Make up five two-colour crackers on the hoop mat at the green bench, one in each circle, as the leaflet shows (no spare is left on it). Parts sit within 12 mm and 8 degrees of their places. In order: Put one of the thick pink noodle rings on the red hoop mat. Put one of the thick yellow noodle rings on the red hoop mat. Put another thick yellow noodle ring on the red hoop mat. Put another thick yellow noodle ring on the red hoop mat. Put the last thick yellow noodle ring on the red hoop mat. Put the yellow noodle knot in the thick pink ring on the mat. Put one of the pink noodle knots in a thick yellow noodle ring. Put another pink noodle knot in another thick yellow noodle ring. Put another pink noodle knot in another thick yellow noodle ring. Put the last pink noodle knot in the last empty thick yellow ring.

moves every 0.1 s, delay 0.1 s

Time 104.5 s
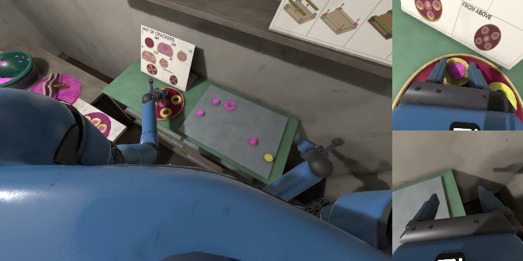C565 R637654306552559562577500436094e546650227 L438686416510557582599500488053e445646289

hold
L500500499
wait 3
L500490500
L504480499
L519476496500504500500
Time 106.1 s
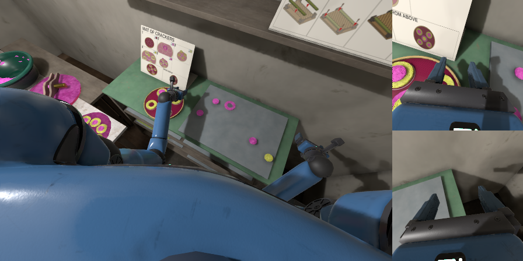C565 R638654306552559562577500436094e546650227 L483675404533557575591500459053e453648281

L561500484500512499500
L561501484500512500500
L561502484500512500500
L557503485500511499500
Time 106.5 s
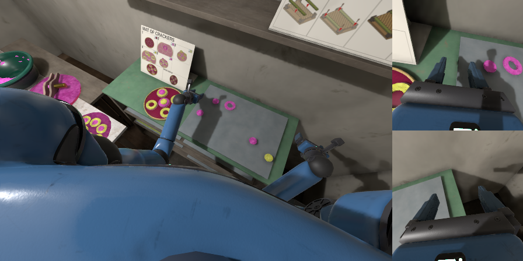C565 R637654306552559562577500436094e546650227 L510675397546557568583500444053e458648282

L551505486500510499500
L539505489500508500500
L527504492500505500500
L513503496500503500500
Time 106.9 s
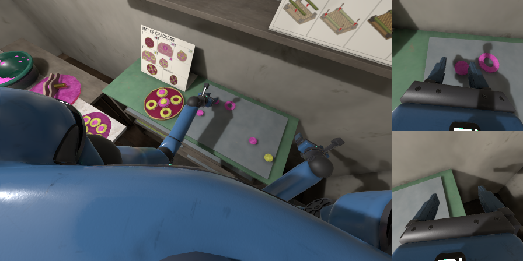C565 R637655306552559562577500436094e546650227 L530677392555557561575500433053e462647284

L504500499
hold
hold
L503505504
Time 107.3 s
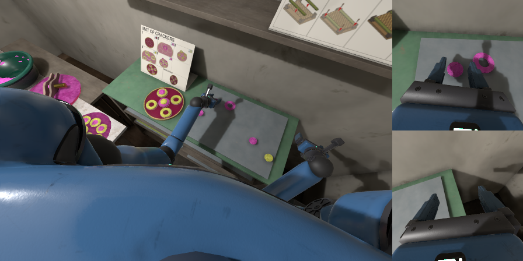C565 R638654306552559562577500436094e546650227 L533678391556557560573500432053e462646285

L506511507
L505514506
L502514503500500499488
L500508501
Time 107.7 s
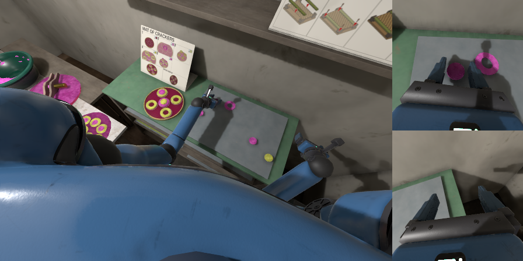C565 R637655306552559562577500436094e546650227 L535684393556556560573499432053e464645287

L499503500
L500501499
hold
hold
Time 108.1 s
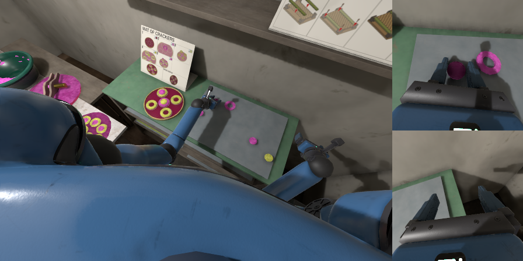C565 R637654306552559562577500436094e546650227 L535684393557556561573499432043e464645287

hold
hold
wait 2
L499492500
L498484500
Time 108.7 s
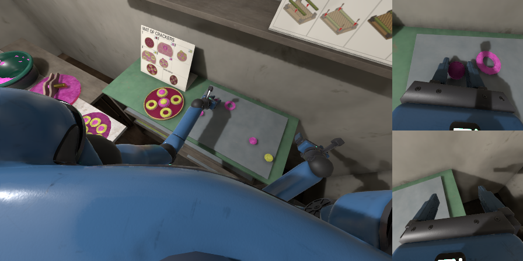C565 R637654306552559562577500436094e546650227 L535684393557556560573499432041e464645287

L495480500
L492482501
L494489501
hold
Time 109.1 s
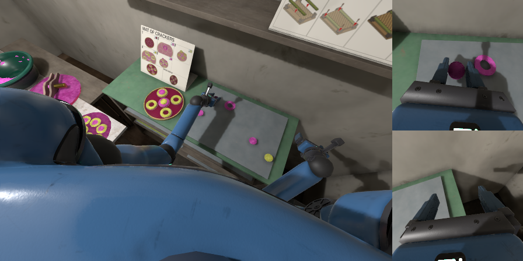C565 R637654306552559562577500436094e546650227 L532676394556556561573499432041e463646287

hold
hold
hold
L490499498500498500500
L478498497500495500500
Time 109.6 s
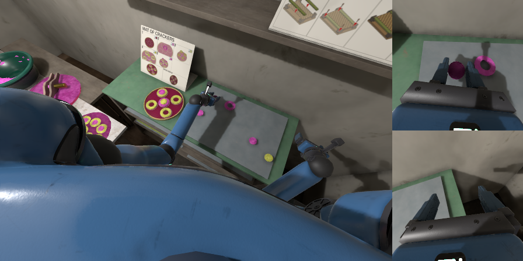C565 R637655306552559562577500436094e546650227 L530676393556556561574500433041e462646286

L465498495500492500500
L454497494500490500500
L445497492500488500500
L440497491501486500500
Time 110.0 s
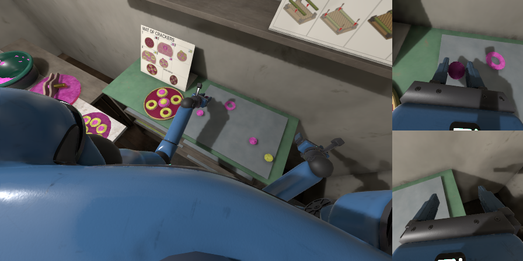C565 R637654306552559562577500436094e546650227 L511675391546556569583499445041e455649276

L439498491500486500500
L439500491500486501500
L442503492500487501500
L448506493500488500500
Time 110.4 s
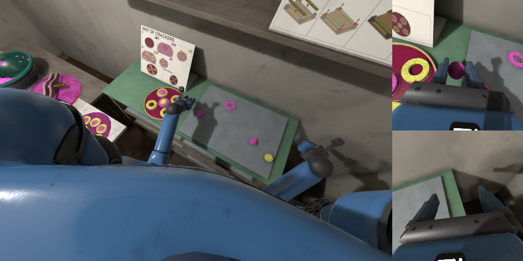C565 R638654306552559562577500436094e546650228 L484675387531556577593500463041e450651264

L460507495500490500500
L472506496500493500500
L485504498
hold
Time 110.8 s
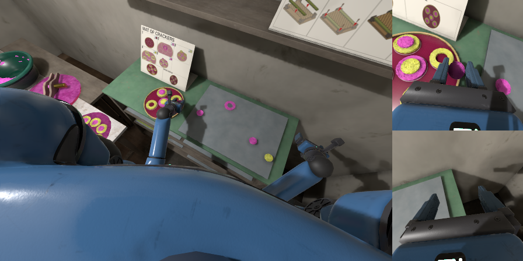C565 R638654306552559562577500436094e546650227 L471677385523556579596499472041e449651259

L499501500500499501500
L500500500
hold
hold
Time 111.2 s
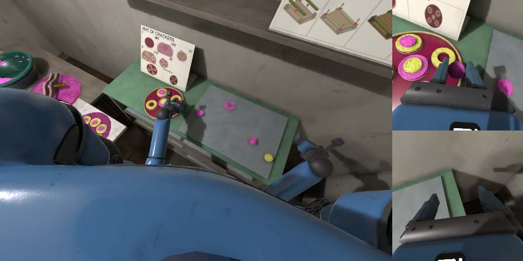C565 R637654306552559562577500436094e546650227 L471678385522556580596500473041e449651259

L496501509
L491502520
L487503528
L486505529
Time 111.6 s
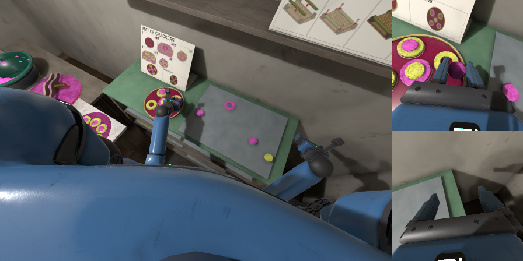C565 R637654306552559562577500436094e546650228 L468678393522556580596500473041e450651266

L489508523
L493510515
L497509506
L499507501
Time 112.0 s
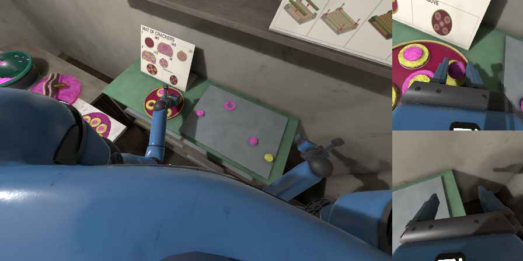C565 R638654306552559562577500436094e546650227 L465683400522556580596500473041e450650273

L499506499
L500505500
L500505500
L500504500500500500512
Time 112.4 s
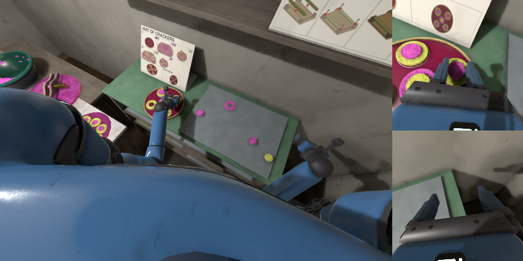C565 R637654306552559562577500436094e546650227 L464685400522556580596500473041e450650273

hold
hold
hold
hold
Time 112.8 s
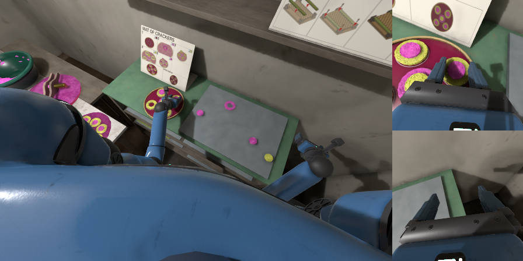C565 R637654306552559562577500436094e546650227 L464686400522556580596500473053e450650273

hold
L500490500
L502481498500501500500
L513477490500504500500
L526478480500508500500
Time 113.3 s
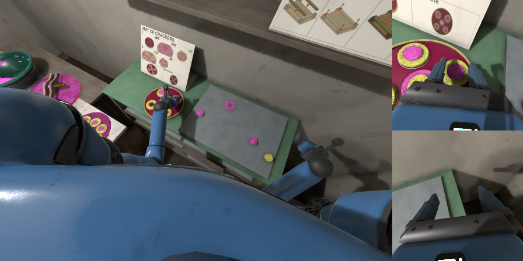C565 R638654306552559562577500436094e546650227 L465680399523556579596500472053e450650272

L538485471499510500500
L545493465499511500500
L548499463499512501500
L548502463499513500500
